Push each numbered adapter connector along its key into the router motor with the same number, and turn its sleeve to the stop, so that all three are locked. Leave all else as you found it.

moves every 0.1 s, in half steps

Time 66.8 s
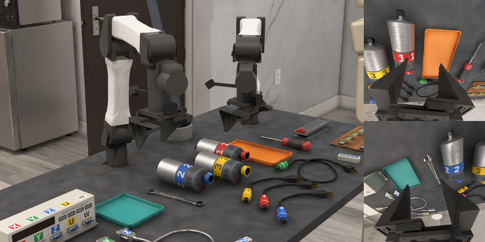C517 R481627617500600502575499567075 L537638684499600501575500566075

hold
R508500501497500497500 L498494484486506498500
R518502503494500493500 L492482457462514497500
R532506512492500488500 L484468436436524497500
R543514521491498485500 L472446427415534496500
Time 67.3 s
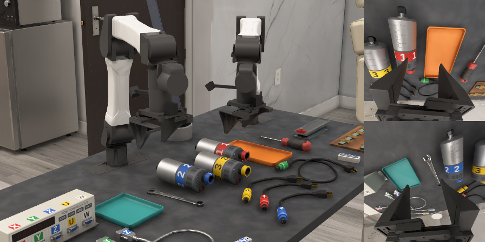C517 R482628617501600501574499567075 L536639682500600494577504564075

R552520531492496483500 L461424424399540496500
R554522536494496482500 L458412425393540496500
R554524536494496482500 L459410428390538497500
R552524535496496483500 L464410432391534495500
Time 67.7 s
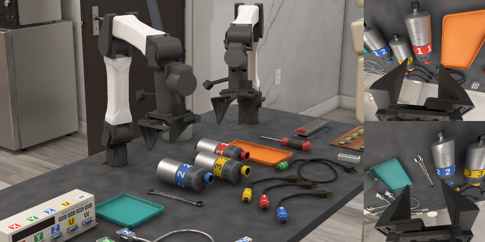C517 R487631622506600500571496570075 L531630677497589455587525543075

R552524535496496483500 L466414442395528496500
R553524534496496483500 L466412453398524495500
R555526534496494483500 L467436466412520497500
R555526534498494484500 L473476477435516498500
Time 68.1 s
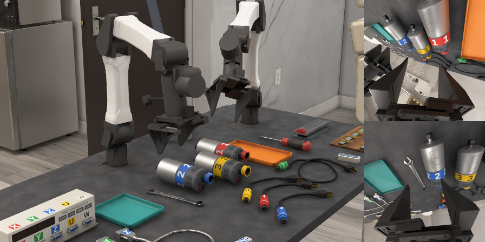C517 R493635627511599500568493573075 L527624674490564424592536518075

R552528535498494484500 L482516486460510498500
R547532533497494486500 L492546494482506497500
R534534528499496491500 L497548501495502496500
R520538519502498496500 L497532501500502496500
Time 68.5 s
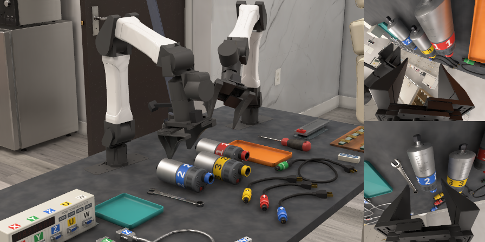C517 R499640633514599501564490576075 L526629675488555417593536510075

R511534511504500500500 L496518498
R505532509506502502500
R503528508
hold
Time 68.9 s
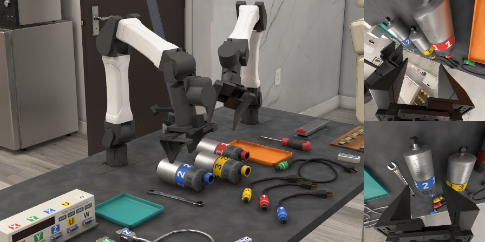C517 R499643634514599502564490576075 L526629674487554417593536510075

R503516508504500502500
R504512506
hold
R508522501501498498500
R517538496500496496500
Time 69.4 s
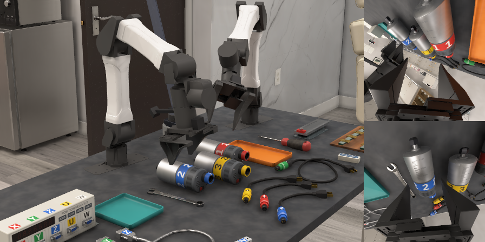C517 R499644634513599502564490576075 L526629674487554417593537510075

R519556495498496495500
R519570497497500497500
R514572502
R507568503498502499500
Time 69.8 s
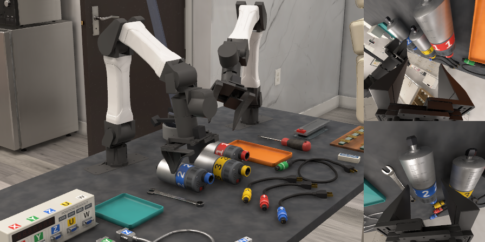C517 R500652634514599502564490576075 L526629674487554417593536510075

R502556505499502502500
R498546506500502504500
R498534506
hold
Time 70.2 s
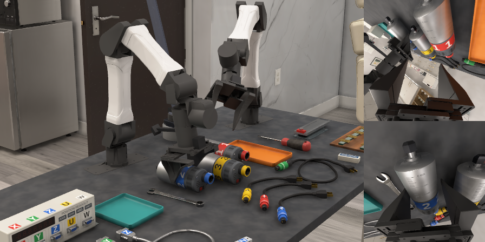C517 R500658635513599502564490576075 L526629674487554417593536510075

R498516504
R499512502
R499510502501500503460
R497510503501500503460
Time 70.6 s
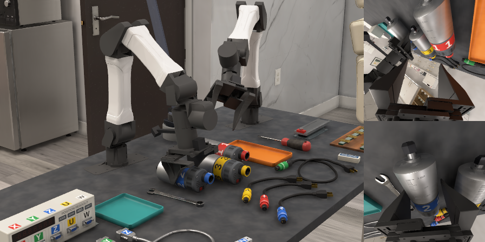C517 R499659635512599501564492576065 L526629674487554417593536510075

R501510507504500502460
R501510507504500502490
R501510507504500502490
R503494508503500499490
R506468507502500496500
R508440508501504494500
R509412510501506492500
R507396518499520493500
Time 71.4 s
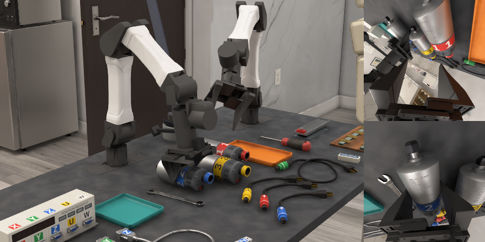C517 R498658636510599503565491576066 L526629674487554417593536510075

R511390526497536492500
R510400543491560490500
R506422563489582489500
R496444581491598490500
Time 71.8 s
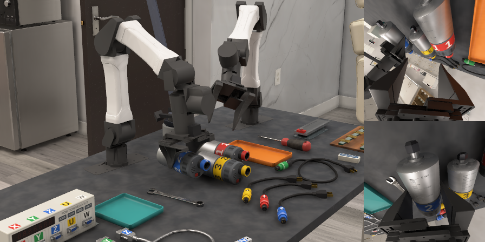C517 R498648640511599499577492563066 L526630674487554417593536510075

R484464598495602491500
R483480595499594491500
R496490576497578488500
R514504549494558484500
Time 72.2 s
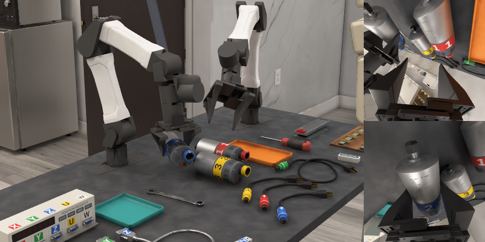C517 R494647655509599494595493530066 L526630674487554417593536510075

R525520524492538483500
R528536505493522486500
R525546493491512490500
R517546490492506492500
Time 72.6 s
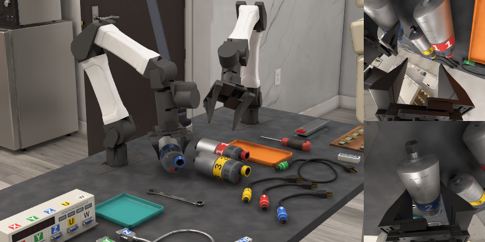C517 R491654660506600493598495517066 L525630674487554417593536510075

R509544493494502498500
R507530494496502498500
R511516494
hold
hold
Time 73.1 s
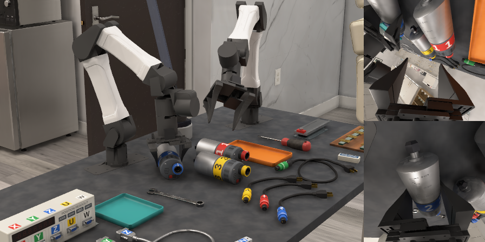C517 R490659660504600493599498516066 L525630675487554417593536510075

R511514494495502496510
hold
hold
hold
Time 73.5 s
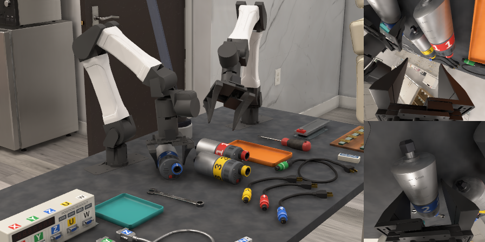C517 R491660660505600492599496516075 L525630675487554417593536510075

R499502502500500500500
R486478512501500507500 L494510498503496499500
R472448519506496511500 L487506494503492499500
R474408515510484513500 L468506493504492500500
R493382495508470508500 L451506492504492500500
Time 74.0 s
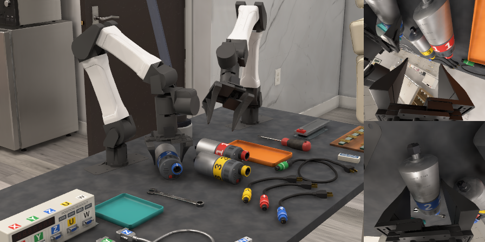C517 R489656661502600494599499517075 L524631675489555417593536511075

R533392458502440496500 L439502491504492502500
R565424425495414491500 L434502491504494502500
R580464406492398492500 L436504492
R586488395491388496500 L436506492504494500500
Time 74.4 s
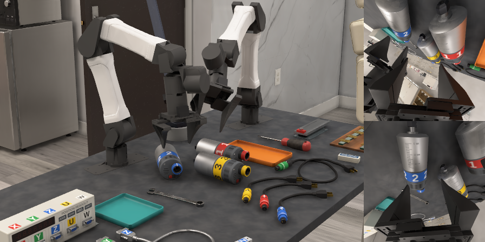C517 R497641653507600493590497543075 L514631674488556418592537512075

R592498391490386493500 L436506492
R594498392488384493500 L433506493
R591500395490384493500 L433508495503494497500
R583500398492386494500 L434508496
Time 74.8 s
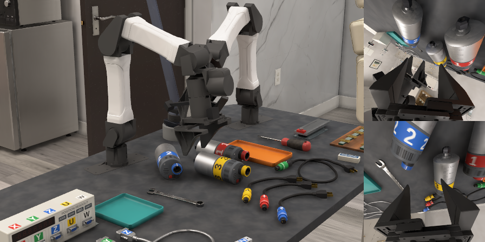C517 R509641639511599493559499581075 L504631673488557418592537512075

R577504402493386497500 L435510494
R574506403493386497500 L435510494
R577508402490386498500 L433508493501496498500
R582508400488386497500 L435510494500498500500
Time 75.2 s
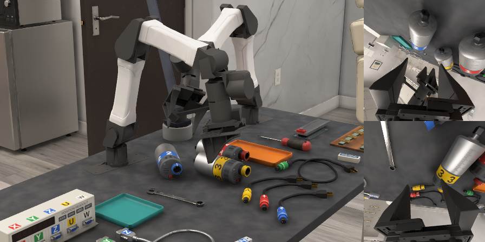C517 R521642625515599495514503599075 L494632672488557419592536512075

R584510401487386499500 L448516495
R583512403486386498500 L462524497497498501500
R581514406486386498500 L477536497498498499500
R578516409486386498500 L485542494
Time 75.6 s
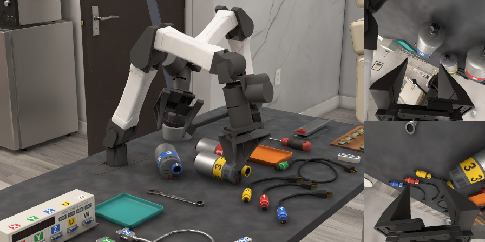C517 R534642611519598495466511593075 L487634672487557419593536511075

R577516411486386498500 L491544496500498500500
R578518414484386497500 L497550501
R583522412482388497500 L500546504503498497500
R588530411481394494500 L500536504503498497500
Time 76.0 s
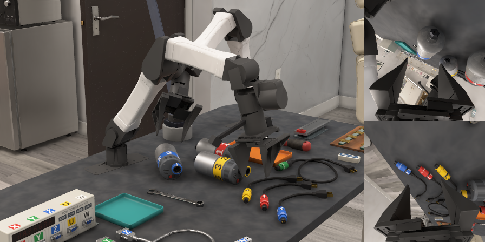C517 R547643597524597497427520566075 L486638672487557419592536511075

R588552411479404493500 L499526502
R580570415478420491500
R560572430480440491500
R546562444482458490500
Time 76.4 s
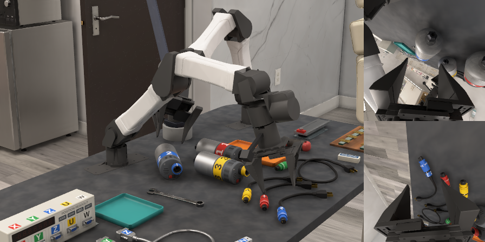C517 R558649585528596496409528532075 L487639672488557419593536511075

R528536464489476491500
R512514481494488493500
R506504492
hold
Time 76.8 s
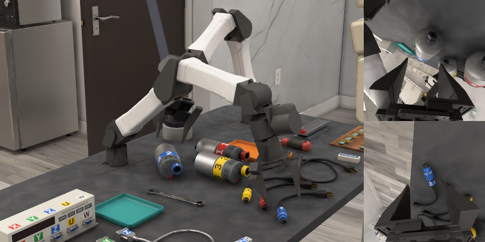C517 R560653581531595494408532522075 L487639672488557419593536511075

hold
hold
R498522490499504502460
R494544484499510506500
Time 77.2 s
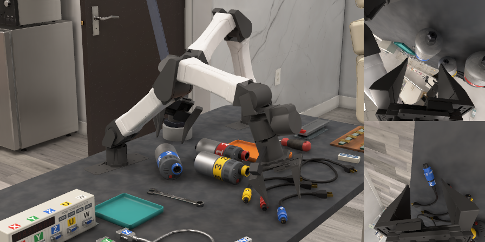C517 R561653581531595494408532522069 L487639672488557419593536511075

R491566481499514506500
R489584480499516508500
R483590488501512509500
R480582496502508510500
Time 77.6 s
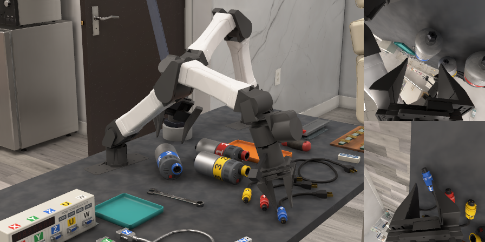C517 R560658580530595492408531526035 L487639672488557419593536511075

R484558497
R492536494
hold
R495526491499504502500
R495526491499504502465
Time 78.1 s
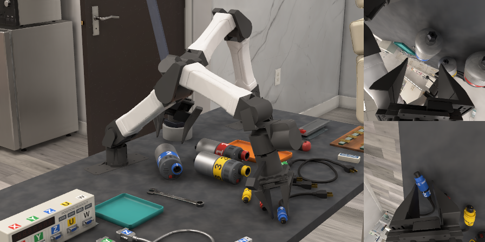C517 R559662581528596493408528527035 L487639672488557419593536511075

hold
hold
hold
R487524501
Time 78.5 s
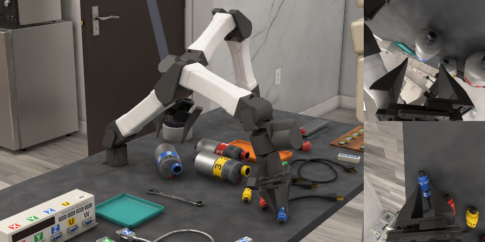C517 R560662580529595492408530526021 L487639672488557419593536511075

R483500508503506508500
R477468518502512510500
R461424529503526512500
R438382539505544513500
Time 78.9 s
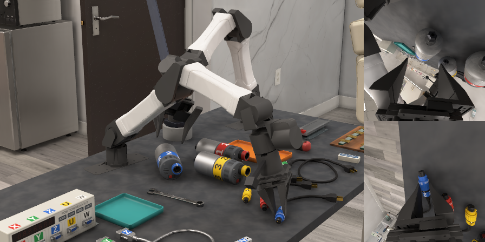C517 R558661581526596493409527531021 L487639672488557419593536511075

R422352549503566512500
R421336553498584506500
R424358557497596501500
R423400558503604499500
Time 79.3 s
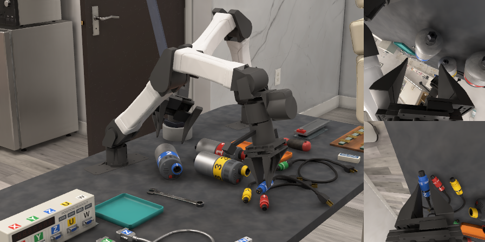C517 R549643588519597487423523559021 L487639672488557419593536511075

R420444559508608501500
R416474560511610505500
R408486558512612507500
R407484556509612508500
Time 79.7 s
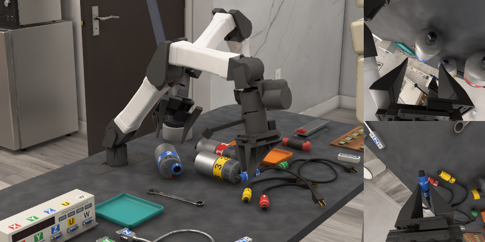C517 R538641595510598485457517589021 L487639672488557419593536511075

R409476555506612507500
R415470555502612505500
R420468555498612504500 L498516499
R420470555494612504500 L497516497498498499500
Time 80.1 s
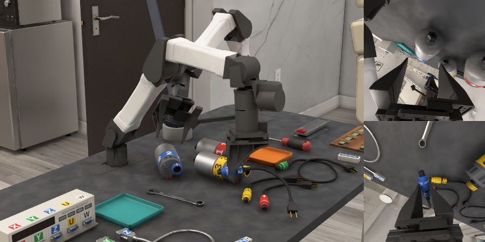C517 R528641603499599487502513599021 L487639672488557419593536511075

R421474553491614505500 L494522498497498501500
R421476553489614506500 L492528499496496500500
R423476552487612505500 L488540502
R423478554484612506500 L488548508498498499500
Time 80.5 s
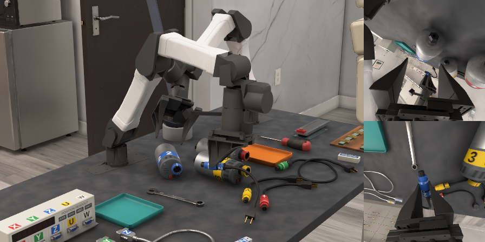C517 R517640611489599488548516587021 L486640672488555418592537511075

R423480554483610508500 L486552507
R423482554483610508500 L489550506
R422484551481608509500 L488548502500498500500
R422490549482604512500 L487546499
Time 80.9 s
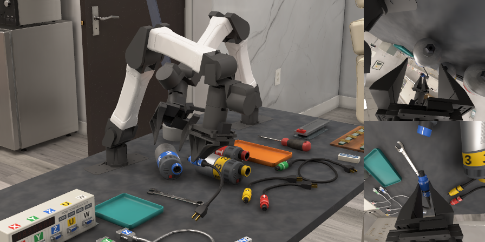C517 R507639619479597491581522555021 L484645672487556418592537511075

R436514547488594517500 L487546499
R453544543501580522500 L488546502
R475578537511562526500 L489546504501498498500
R491598531518546525500 L491544505
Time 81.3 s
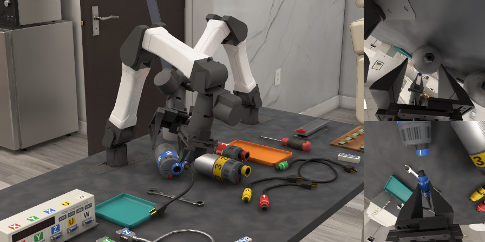C517 R500644625468595501592530524021 L483649672487556418592537511075

R501582529514530517500 L493540506
R504548526507518505500 L496536505503498497500
R505514519
L500526504
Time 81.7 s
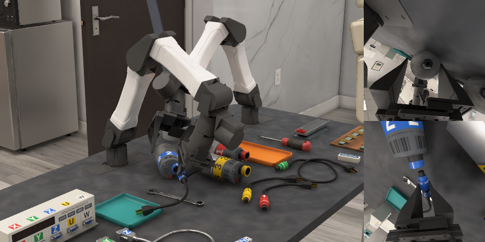C517 R499652628462592509592536519021 L482651672488556418592536511075

hold
R507490503 L498520504501498498500
hold
hold
R495488507494502504500 L498520504501498498460
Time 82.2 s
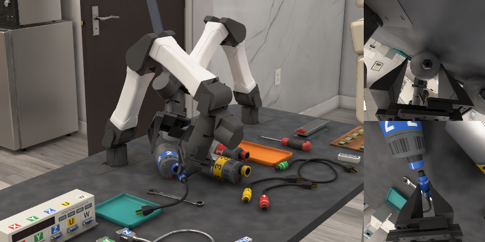C517 R499652628463592509592535518021 L482651672488556418592536511075

R486484512492504509500 L498520504501498498460
R481484514492502514500 L498520504501498498460
R480486516494502515500 L498520504501500498490
R482486512 L498520504501500498490
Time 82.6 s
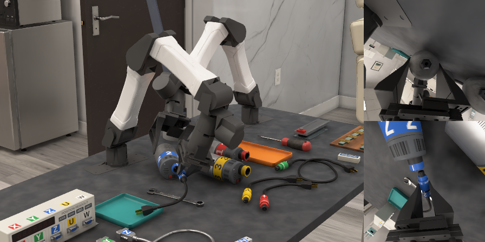C517 R499652629460591507591538516021 L482651672488556418592536512065

L498520504501500498490
hold
hold
hold
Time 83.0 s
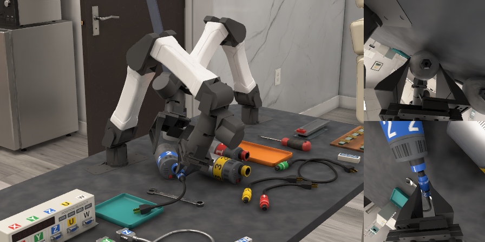C517 R498652629458591507590540515021 L482651672488556418593536512065

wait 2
R494492504498498499500
R497492503497498497500
R498494506498496495500
R500492511501496494500
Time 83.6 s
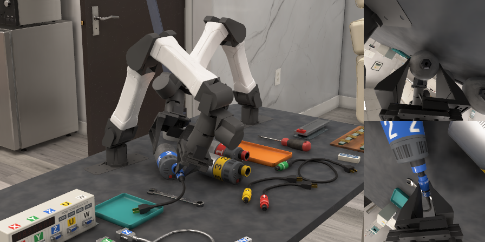C517 R498652630458590507590541515021 L482651672488556418593536512065

R501492518501498494500
R501490524502500494500
R499488528503500497500
R498486530505502498500
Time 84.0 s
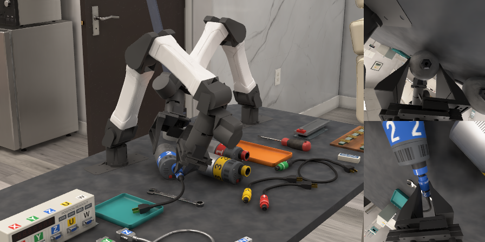C517 R497652631459591507590540516021 L482651672488556418593536512065

R496484529
R497484527507502499500
hold
hold
R493482532508502501500 L499524506503500497500
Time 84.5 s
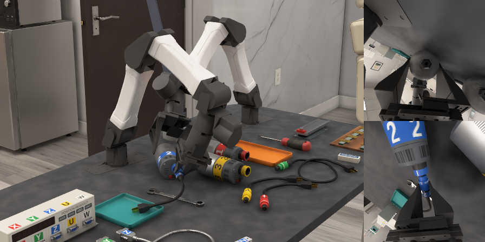C517 R497652631459591507591539516021 L482651672488556418592536512065

R490478539512502503500 L502528510
R485472556519502506500 L506532507504498495500
R479466574527504509500 L511536505505498493500
R479464585531504509500 L522532494501492492500
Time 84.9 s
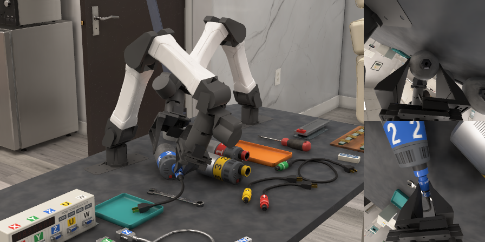C517 R497652632459591507590540516021 L482651672488556418592536512065

R480464594535506509500 L529530484499488493500
R483464595538506508500 L533528479497486492500
R485466585534506506500 L531526478
R491474553521504502500 L513522490498494495500
R497482523506502501500 L494520504501500498500
R497482516503502499500 L491518507501502498500
hold
R497482516
L496520505
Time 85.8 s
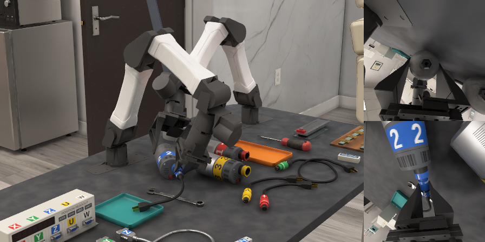C517 R497652633459591506590540517021 L482651672488556418592536512065

R497482518503502499513
hold
hold
hold
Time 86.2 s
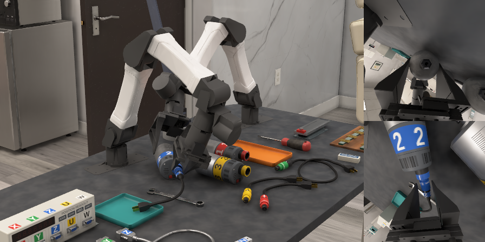C517 R497651634459591507590539517034 L482651672488556418592536512065

R501492509502500496500
R514504497499498478500
R530516485497494457500
R540518478494492432500
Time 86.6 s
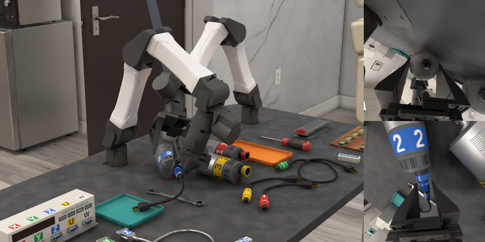C517 R497652635463592508592536517034 L482651672488556418592536512065

R548512475491490414500
R545502476491490405500
R544494479492490403500
R542490483492490403500
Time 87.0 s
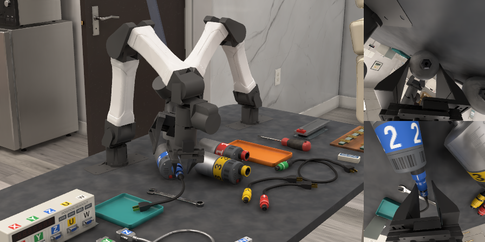C517 R499653633497600505599502517034 L482651672488556418592536512065

R540488487492492403500
R538484488492492403500
R538480488490494402500
R536474487489494404500
